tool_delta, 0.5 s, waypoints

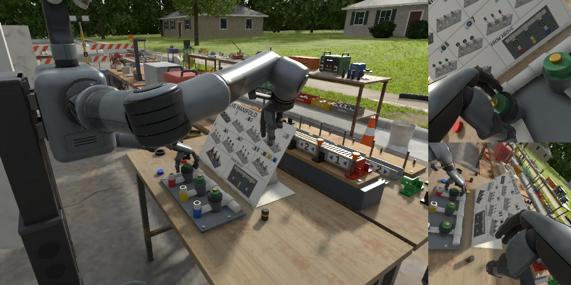R 163 296 743, 0 100 0, 1 0 100, 46, tips 17 16 124, 26 78 125, 6 78 125, -13 40 67. L -128 581 1079, 0 100 -1, -86 0 -51, 69, tips 16 -4 124, 27 -89 125, 6 -89 125, -13 -41 66. Base. Camera 665, 0 39 92, 100 0 0

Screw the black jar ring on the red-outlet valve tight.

R499501500500500500501t500500500i500500500m500500500r500500500 L503498500501499422501t500500500i500499500m500500500r500500500 B500500500
